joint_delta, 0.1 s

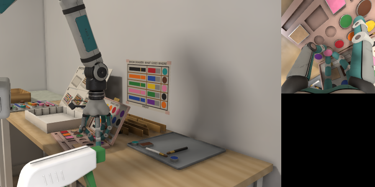R joints -17 33 125 0 22 13, 456 124 30, 0 0 -100, 100 7 0, 25, tips 0 -20 146, 97 -32 142, 12 16 146, -12 17 146, -94 -30 143. Torso joints 680. Base. Camera 178 -809 347, 44 88 -15, 90 -44 2

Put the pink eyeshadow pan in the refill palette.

R499505500500495500501t500499500i500500500m501501500r500501500l500500500 B500500500
